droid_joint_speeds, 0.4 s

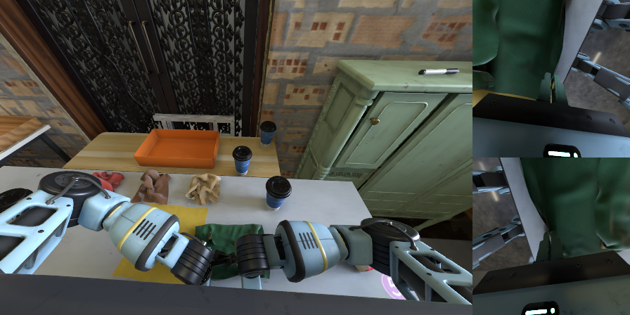R joints 70 19 -97 117 48 -91 5, 258 -27 13, 0 -1 -100, 100 9 0, 2. L joints 88 28 -118 129 49 -74 27, 236 101 13, 0 -1 -100, -100 -9 0, 5. Torso joints 460. Base. Head 3 45. Camera 161 4 629, 71 4 -71, 5 -100 0

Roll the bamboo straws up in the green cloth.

[0.01, 0.01, 0.01, -0.01, 0.01, 0.02, -0.02, 0.97, 0.01, 0.00, 0.01, -0.02, 0.02, 0.01, -0.03, 1.00, 0.000, 0.000, 0.000, 0.000, 0.00, 0.00]
